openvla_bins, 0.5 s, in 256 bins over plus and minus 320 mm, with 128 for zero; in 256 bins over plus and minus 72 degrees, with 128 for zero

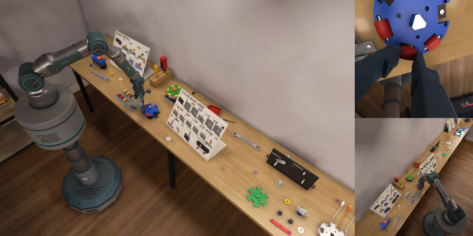R -255 -65 1812, 6 76 65, 27 62 -74, 23. Base. Camera 2235, -1 -64 -77

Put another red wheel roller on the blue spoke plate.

127 131 132 127 129 128 1 128 128 128
